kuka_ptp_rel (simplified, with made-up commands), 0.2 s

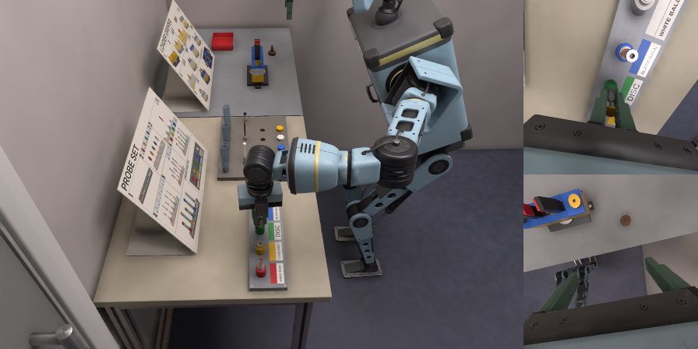R joints 24 110 19 113 115 -95 28, 380 -441 218, 0 0 -100, 0 -100 0, 110. L joints 133 69 -113 82 -83 84 107, 510 525 54, 0 0 -100, -99 -10 0, 14. Torso joints 406. Base. Camera 516 1237 935, -1 -71 -70, -100 2 0

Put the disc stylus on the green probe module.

R: PTP_REL {A1 0.00, A2 0.08, A3 0.09, A4 -0.07, A5 0.08, A6 -0.03, A7 -0.02}
L: PTP_REL {A1 -0.35, A2 -0.01, A3 0.60, A4 -0.16, A5 -0.16, A6 0.10, A7 -24.87}
L: GRIP(0.0)
